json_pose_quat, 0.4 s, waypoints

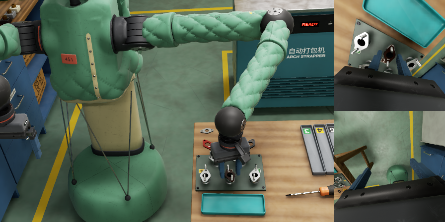R 836 7 1087, 0 0 -100, 0 -100 0, 110. L 676 583 844, -1 0 -100, 25 -97 0, 41. Camera 1692 545 1889, -78 -11 -61, -7 99 -9
{"right": {"position": [0.836, 0.007, 1.087], "rotation": [0.001, 1.000, 0.000, -0.001], "gripper": 0.110}, "left": {"position": [0.676, 0.583, 0.844], "rotation": [0.001, 0.992, 0.126, -0.003], "gripper": 0.041}}

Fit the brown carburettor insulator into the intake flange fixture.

{"right": {"position": [0.835, 0.007, 1.087]}, "left": {"position": [0.676, 0.582, 0.889]}}
